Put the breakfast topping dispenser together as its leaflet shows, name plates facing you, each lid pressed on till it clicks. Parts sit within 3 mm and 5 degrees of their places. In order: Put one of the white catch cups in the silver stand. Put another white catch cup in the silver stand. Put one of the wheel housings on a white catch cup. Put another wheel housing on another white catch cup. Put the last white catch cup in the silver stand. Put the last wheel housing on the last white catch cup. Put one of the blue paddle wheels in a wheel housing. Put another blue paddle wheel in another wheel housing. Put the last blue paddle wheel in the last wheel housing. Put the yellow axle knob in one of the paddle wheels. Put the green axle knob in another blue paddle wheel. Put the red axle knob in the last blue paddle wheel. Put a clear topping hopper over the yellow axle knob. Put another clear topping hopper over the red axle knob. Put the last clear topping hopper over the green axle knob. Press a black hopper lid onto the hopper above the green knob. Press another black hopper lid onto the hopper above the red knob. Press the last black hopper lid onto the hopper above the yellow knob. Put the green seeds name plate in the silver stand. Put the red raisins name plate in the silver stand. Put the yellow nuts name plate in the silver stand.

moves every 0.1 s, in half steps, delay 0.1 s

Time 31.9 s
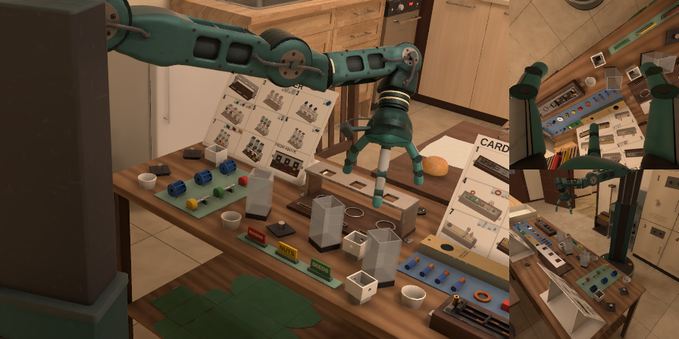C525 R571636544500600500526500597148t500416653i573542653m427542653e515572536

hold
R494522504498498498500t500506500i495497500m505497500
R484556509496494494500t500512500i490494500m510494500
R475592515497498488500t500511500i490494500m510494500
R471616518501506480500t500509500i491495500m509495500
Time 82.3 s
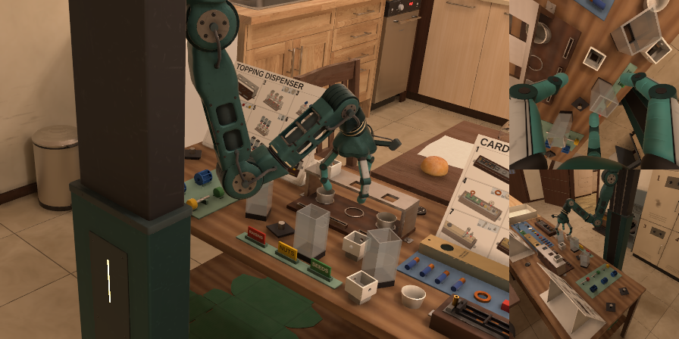C525 R566665586505600501426504433089t500447652i546527652m454526652e498647564

R515512369500552502500
R513522373500552502500
R512542387498546502500
R511564409498540504500
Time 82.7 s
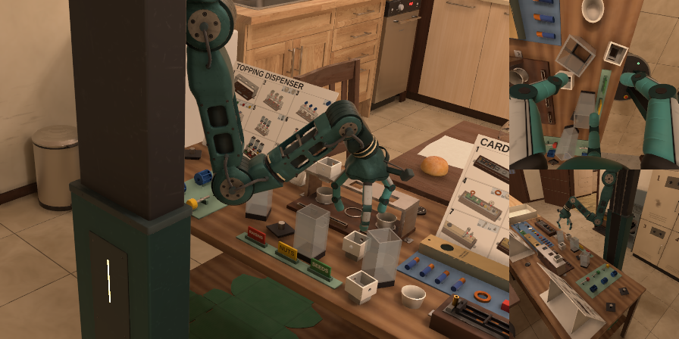C525 R569668560503600500407503464089t500447652i546527652m454526652e495647559

R507590440498532504500
R504602464498522502500
R501590484498512502500
R500564494
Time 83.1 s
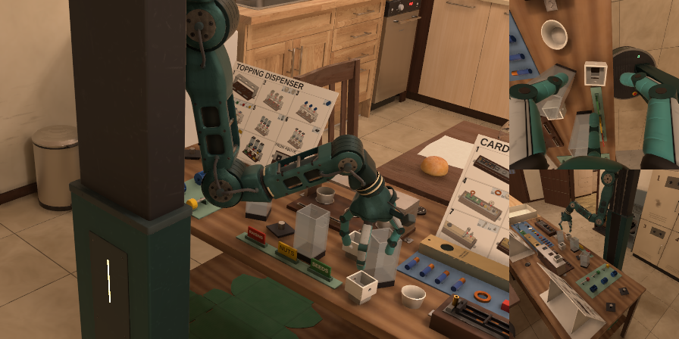C525 R570686549500600500401500484090t500447652i546527652m454526652e491648559

R500534500
R500512500
hold
hold
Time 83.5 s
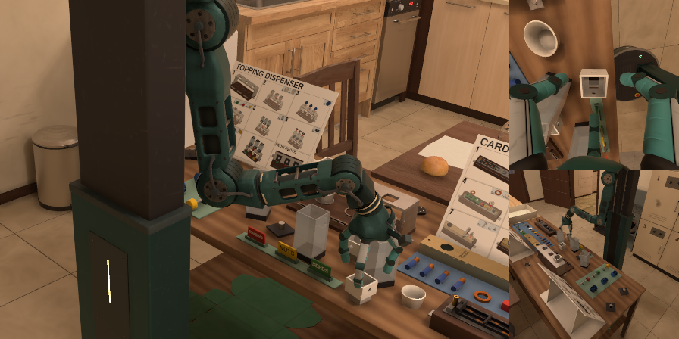C525 R570692548500600500401500485090t500447652i546527652m454526652e490648559

R500524502500502500500t500504500i497498500m503498500
R498544502t500509500i492495500m508495500
R498548502t500512500i489494500m511494500
R500536502500500498500t500512500i490494500m510494500
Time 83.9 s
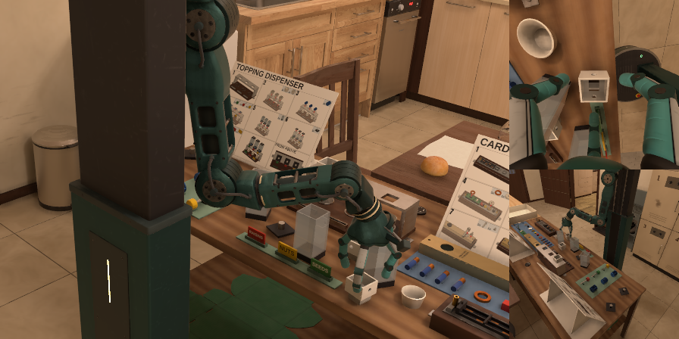C525 R570697549499600500401499486079t500453652i542524652m459524652e488648560

R500520500t500512500i490494500m510494500
Rt500512500i490494500m510494500
R500500500t500507500i490494500m509495500
Rt500503499i495497499m504498499
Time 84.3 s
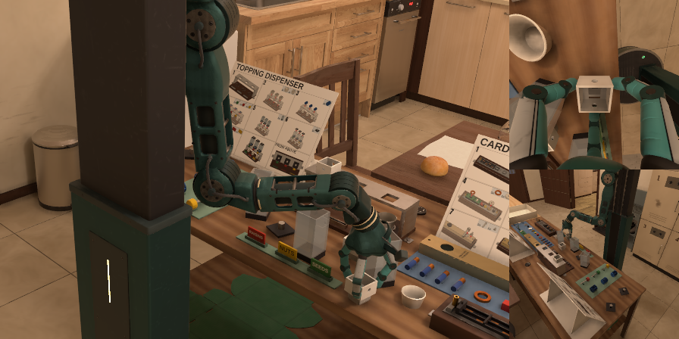C525 R570701549500600500401500486054t500465653i532519653m471517652e488648560

Rt500508496i488493495m507496496
Rt500513495i483490493m512493494
Ri484491494
Rt500512496m510494496
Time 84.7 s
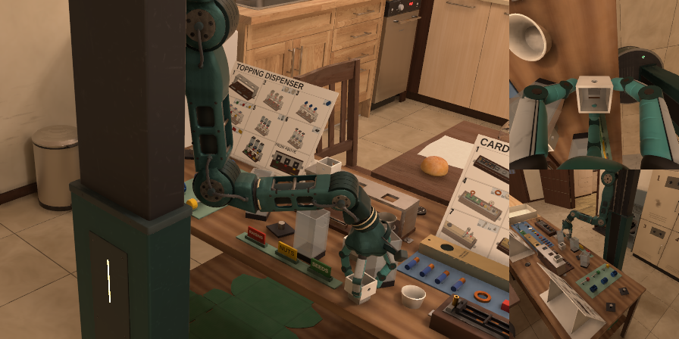C525 R570701549500600500401500486051t500465652i531518652m474515651e488648560

R500494500m509495497
R500468498500498500500
R500438498500494500500
R500406498500486500500
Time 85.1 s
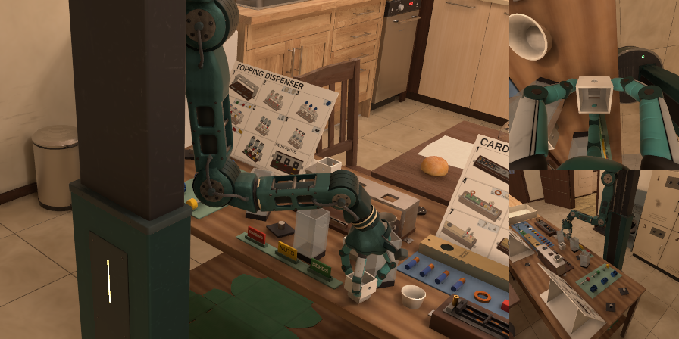C525 R570697548500600500401500485051t500465652i531518652m474515651e488648560

R498386500498474502500
R503380510498462502500
R512386529498452502500
R523402559498444502500i485490494
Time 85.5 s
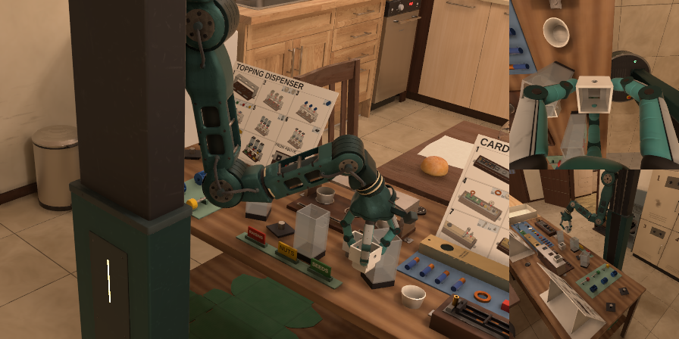C525 R570674550501600499406500465051t500465652i531518652m474515651e498646557

R532422584500438504500i485490494
R537444602500436504500i485490494
R542458614500438502500i485490494
R544474618502440502500i485489494
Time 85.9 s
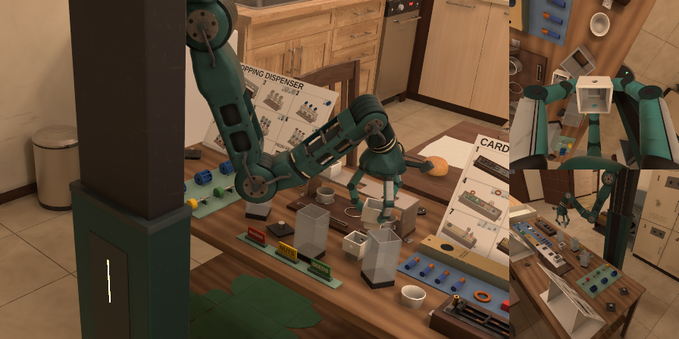C525 R577659567500600497430498428051t500465652i531518652m474515651e515641561

R544484620502442502500i485489494
R544494620502444500500i486489494
R546502620502444500500i486489494
R546512618504446500500i486489494
